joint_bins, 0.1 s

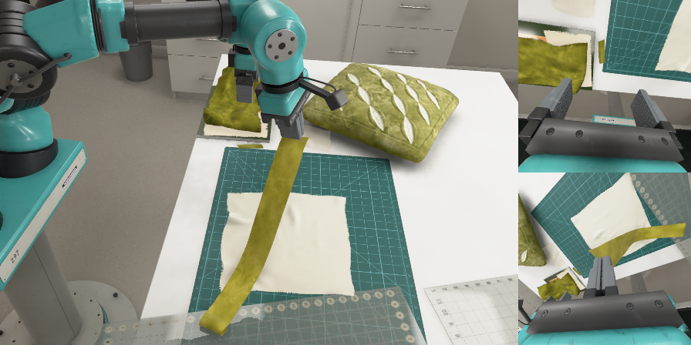R joints -22 46 55 -19 74 43, 769 -87 318, 22 9 -97, -29 -94 -15, 1. L joints -11 30 93 -22 62 22, 640 241 200, 0 0 -100, 0 -100 0, 94. Camera 788 -750 798, -8 74 -66, 99 14 3

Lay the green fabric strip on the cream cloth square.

126 133 128 128 123 130 0 128 128 128 128 128 128 255
